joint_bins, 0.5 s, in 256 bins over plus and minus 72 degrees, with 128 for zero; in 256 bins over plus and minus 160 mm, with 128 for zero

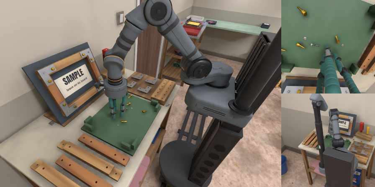R joints -51 17 37 114 -8 34 150, 447 314 20, 0 0 -100, -82 57 0, 33. Torso joints 779. Base. Camera 125 755 582, 32 -72 -62, -89 -45 7

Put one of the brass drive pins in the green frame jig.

128 128 129 128 128 126 128 60 128 128 128 128
